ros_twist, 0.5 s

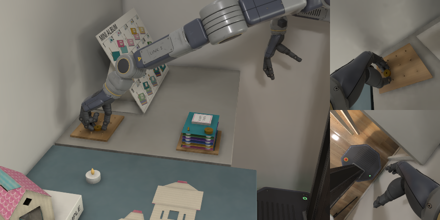R 103 -169 878, -65 4 -76, 76 7 -64, 96, tips 15 -12 123, 21 106 124, 4 106 125, -13 107 122, -28 104 102. L 686 312 824, 2 0 -100, -100 -10 -2, 21, tips 15 -28 125, 24 -63 126, 6 -64 126, -10 -40 66, -21 -39 60. Base. Camera 273 1249 1401, 19 -87 -46, -98 -21 0

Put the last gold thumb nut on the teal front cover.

right_twist: {linear: {x: 0.000, y: 0.000, z: 0.000}, angular: {x: 0.00, y: 0.00, z: 0.00}}
right_gripper: {position: 0.096}
right_thumb: {thumb_x: 0.000, thumb_y: 0.000, thumb_z: 0.000}
right_index: {index_x: 0.000, index_y: 0.000, index_z: 0.000}
right_middle: {middle_x: 0.000, middle_y: 0.000, middle_z: 0.000}
right_ring: {ring_x: 0.000, ring_y: 0.000, ring_z: 0.000}
right_little: {little_x: 0.000, little_y: 0.000, little_z: 0.000}
left_twist: {linear: {x: 0.000, y: 0.000, z: 0.000}, angular: {x: 0.00, y: 0.00, z: 0.00}}
left_gripper: {position: 0.002}
left_thumb: {thumb_x: 0.004, thumb_y: -0.034, thumb_z: -0.012}
left_index: {index_x: -0.002, index_y: 0.017, index_z: -0.007}
left_middle: {middle_x: 0.000, middle_y: 0.012, middle_z: -0.007}
left_ring: {ring_x: 0.000, ring_y: 0.000, ring_z: -0.006}
left_little: {little_x: 0.001, little_y: 0.000, little_z: -0.005}
cmd_vel: {linear: {x: 0.000, y: 0.000}, angular: {z: 0.000}}
